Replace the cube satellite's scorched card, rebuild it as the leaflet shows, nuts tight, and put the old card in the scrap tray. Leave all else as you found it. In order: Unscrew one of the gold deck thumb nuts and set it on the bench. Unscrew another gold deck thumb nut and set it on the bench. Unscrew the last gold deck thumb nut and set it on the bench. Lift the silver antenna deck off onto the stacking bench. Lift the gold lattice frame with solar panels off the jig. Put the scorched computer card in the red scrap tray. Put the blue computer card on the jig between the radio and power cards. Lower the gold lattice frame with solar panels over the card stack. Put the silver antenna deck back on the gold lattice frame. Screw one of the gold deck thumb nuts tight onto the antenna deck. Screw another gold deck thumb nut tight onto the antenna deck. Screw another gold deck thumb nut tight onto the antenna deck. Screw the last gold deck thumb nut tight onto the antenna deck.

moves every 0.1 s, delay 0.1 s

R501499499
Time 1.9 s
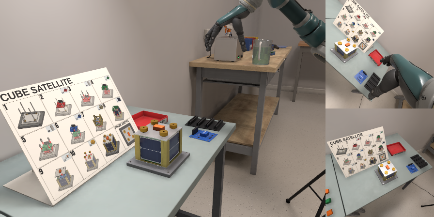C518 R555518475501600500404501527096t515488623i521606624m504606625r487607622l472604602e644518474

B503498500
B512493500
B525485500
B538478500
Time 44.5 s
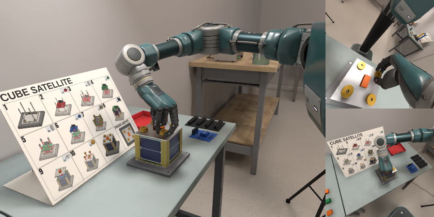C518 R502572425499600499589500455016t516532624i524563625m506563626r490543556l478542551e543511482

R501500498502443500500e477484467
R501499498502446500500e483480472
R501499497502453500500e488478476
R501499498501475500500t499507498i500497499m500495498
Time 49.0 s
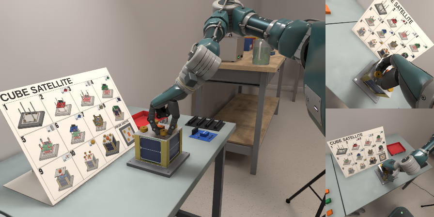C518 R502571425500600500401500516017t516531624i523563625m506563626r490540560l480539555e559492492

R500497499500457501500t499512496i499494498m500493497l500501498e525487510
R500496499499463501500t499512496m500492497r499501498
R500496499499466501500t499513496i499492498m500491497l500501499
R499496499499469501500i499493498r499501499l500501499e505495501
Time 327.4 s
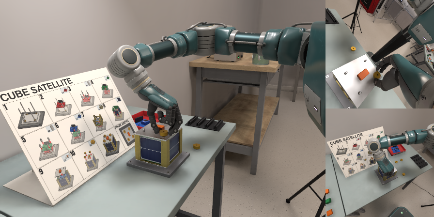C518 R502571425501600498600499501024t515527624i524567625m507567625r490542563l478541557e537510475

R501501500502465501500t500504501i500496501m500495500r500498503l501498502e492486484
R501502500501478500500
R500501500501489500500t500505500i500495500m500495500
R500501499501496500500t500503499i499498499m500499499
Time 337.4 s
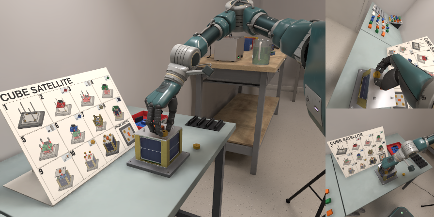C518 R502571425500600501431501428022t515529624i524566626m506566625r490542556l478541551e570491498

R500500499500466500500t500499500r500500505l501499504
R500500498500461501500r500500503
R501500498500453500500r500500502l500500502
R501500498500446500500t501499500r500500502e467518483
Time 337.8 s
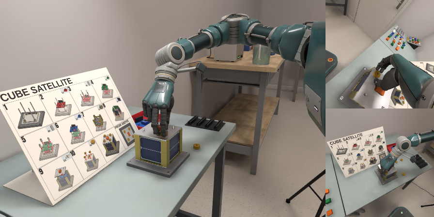C518 R502571425500600500476500403024t514528624i524567626m506567625r490541561l478540555e568503500

R500500497500443500500r500501503l500500502
R500499498501442501500i499499499r500500502e459507471
R500500498501441500500r500500502l500500502
R501499499501441500500t499499500e461500464
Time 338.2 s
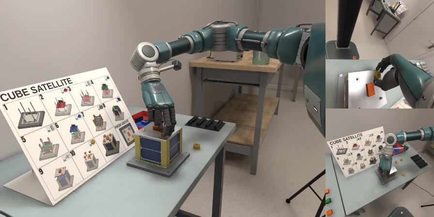C518 R502571425500600500552500414024t516527624i524566625m506567625r490541564l478540557e553509492

R501500498501441500500r500500501l501500501
R501499499502441501500l501500501e469495464
R500500498502441501500r500499501e473493465
R500500499502445500500e479483468
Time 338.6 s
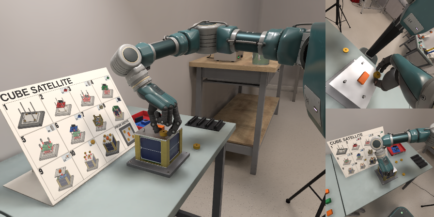C518 R502571425500600499598500479025t515527624i523566625m506567625r490541566l479540559e539509478

R500501499502453500500e486482475
R500501500502464501500t500504500i500497500m500496500e491484482
R501502500501477501500
R501501500501488500500t500504500i500497500m500496500
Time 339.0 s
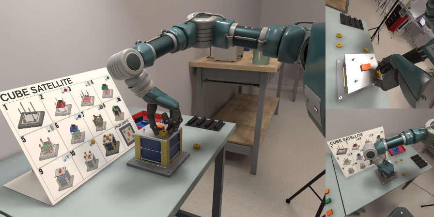C518 R502571424500600499592500538021t515528624i524565625m506565625r490540566l479540559e533503468

R500501500501495500500t500499500i500501500m500501500
R500500499t501506499i500499500m500499500r500500499
Rt501511497i499496499m500496498r500500497l500500497
Rt501514496i499494498m500493497
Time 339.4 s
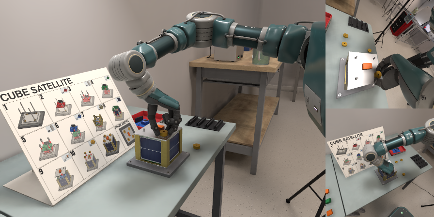C518 R502572425500600500589500545019t515530624i524564625m506564625r490540566l479540559e533502467

R501500499500502500500t500509497i500497499m500495498r500500497l501500497
R501499499500512500500t500508498r500500497l501501498
R501499499500525500500r500500497l501501498e504502507
R501500499500535500500m499495498r500500497l500500498
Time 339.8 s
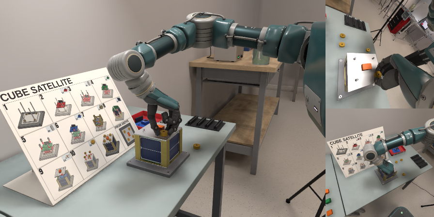C518 R502572425500600500594500535018t515531624i524563625m507564625r490540562l479540555e533503468

R501500499500540500500
R501500499500541500500r500501497l500500498e512505519
R501499499500542500500
R501499499500542501500t503509498i499497500m500494499r500501498l500501498e517502523
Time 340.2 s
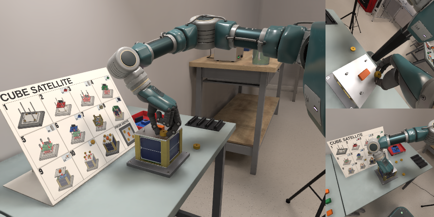C518 R502572425500600501598500481017t513531624i524563625m506564625r490540558l479540553e536505473

R501500500499542501500t503510497i499496499m500494498r500501499
R501499500499541500500i499495499r500501499l500501499e523498525
R501500500499541500500t504510497r500501499
R500500499500541500500t505512497m500494498r500501499
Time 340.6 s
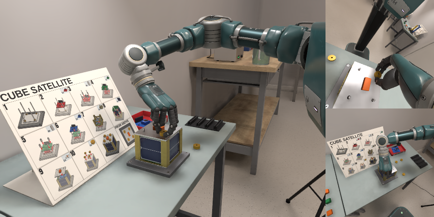C518 R502572425501600500571500430016t513532624i524563625m506563625r490541557l478541551e545505483

R501500499500541501500i498494498r499501499e529498525
R501500499500542500500r499501499
R501499499499541500500e529492520
R500500499499532500500
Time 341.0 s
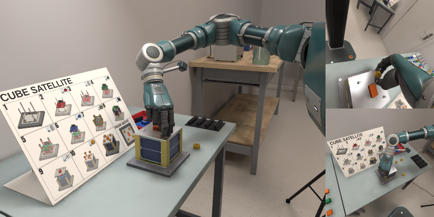C518 R502572425501600500521500402016t513532624i524563625m506563625r490542556l478542551e556503492

R501500499501489500500
R502500499501477500500
Rt507511497i499492498
hold
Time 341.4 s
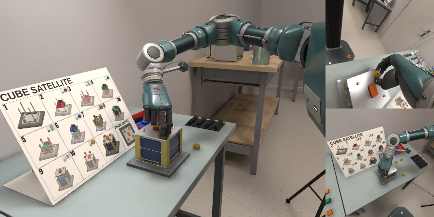C518 R501572425501600500523500403015t515532624i523564625m506561624r490543556l478542551e556504493

hold
R502500499500513500500
R502501499500527500500e517492510
R502500499500536500500
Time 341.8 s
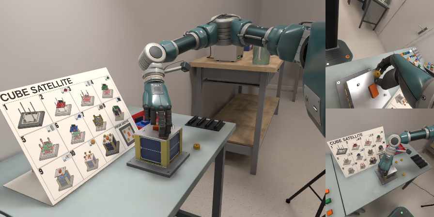C518 R501572425500600500512500401015t514532624i524564625m506561625r490543556l478542551e558503494

R502500499500538500500
R502500499500540500500e520478506
R502500499500538500500
R502500498500528500500t510512497m500497499
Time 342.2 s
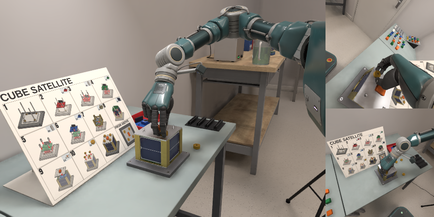C518 R502572425500600500460500408014t511532623i524564625m506561624r490543556l478542551e567497498

R502500498500516500500
R500500499500494500500t512512497i498492497
hold
hold
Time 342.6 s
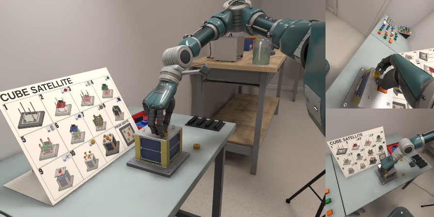C518 R501572425500600500450500414014t512532624i524564625m506559624r490543556l478542551e568491497

Ri497490497m500499500
hold
R502500498501499500500t506507498i499494498
R503500497501495500500t501501500i501499500m500500499
R504500497501493500500t500499500i501501500m500501500
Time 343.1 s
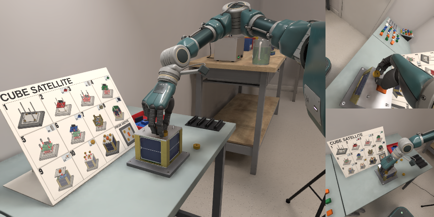C518 R501572425500600500451500413015t513532624i523565625m506559624r490543556l478542551e568493498

R504500498500495499500t500499500i501501500m500502500
Rt501499500i500502500m500503500
R502500498t501498500i500503500m500503500
Rt501497500m500503500
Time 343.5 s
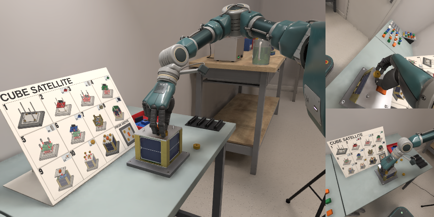C518 R502572425500600500457500410019t512530624i525566625m506562624r490543556l478542551e568495498

Rt501497500i500499500m500502500
R501492499t501499500i500499500
R500482500e505491500
R500478509501502501500t501498500i500502500m500503501r500500503l501498502e512491503
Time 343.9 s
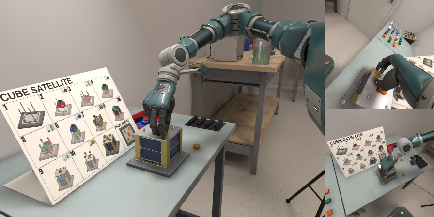C518 R502571425501600500457500410024t513527624i524567625m506565624r490543556l478542551e568495498

R501483521501505500500t501498500m501504501r500499503l501497503e519497508
R501491537500510500500t502498500r500498507l500498505e529505514
R501497549500513500500i499500500r500499504e535513517
R501501556500515500500m500501500l501500503e539521518
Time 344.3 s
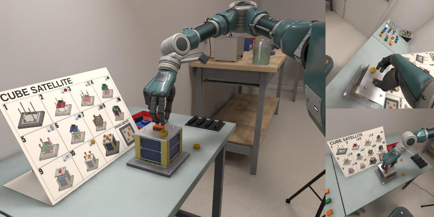C518 R502564433500600501451501413028t514525624i524569625m506568625r490541560l478539554e575493501

R501503557500517500500r500500502l501500502e536519514
R501508556501518500500
R501514553501518500500r500500502l500500502
R501525548501517500500r500500502e522520506
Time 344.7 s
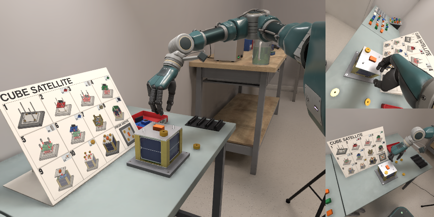C518 R502566456500600500432500426029t515525624i523569625m506569625r490541564l479539558e590500507

R501535541500516500500
R501543530500515500500
R501546519501513500500e502517502
R501540508501509500500
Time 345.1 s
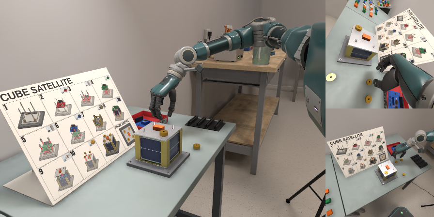C518 R503579474501600500417500444029t515525624i523569625m506569625r490541565l478539559e597507509

R501530502
R500516499
hold
R501500498
